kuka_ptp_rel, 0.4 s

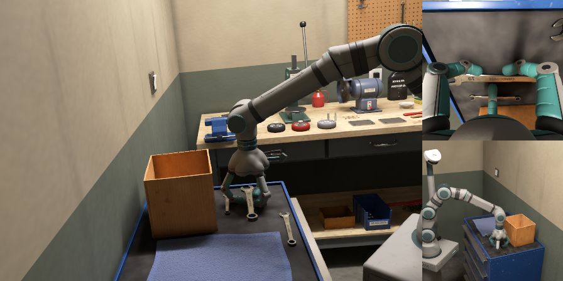R joints -29 7 20 92 0 61 -75, 512 200 958, 0 0 -100, -25 97 0, 46, tips 0 -33 161, 29 16 161, -28 17 161. Camera -219 1008 1504, 71 -64 -29, -69 -72 -10

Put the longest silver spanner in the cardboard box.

PTP_REL {A1 -0.05, A2 -0.03, A3 -0.04, A4 -0.03, A5 0.00, A6 0.10, A7 0.05}
GRIP(30.7)
SET_thumb({thumb_x 0.0, thumb_y 7.1, thumb_z -0.4})
SET_index({index_x -5.5, index_y -3.6, index_z -0.4})
SET_middle({middle_x 5.3, middle_y -3.5, middle_z -0.4})
